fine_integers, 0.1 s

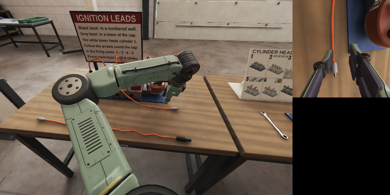R 723 -44 88, 32 18 -93, 95 -6 32, 31. Base. Camera 240 9 498, 76 8 -65, 11 -99 0
72349,-4413,8845,21446,20864,5529,3129,0,0,0

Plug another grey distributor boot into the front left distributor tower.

72260,-7258,8858,21649,21496,3140,3131,13,-11,0
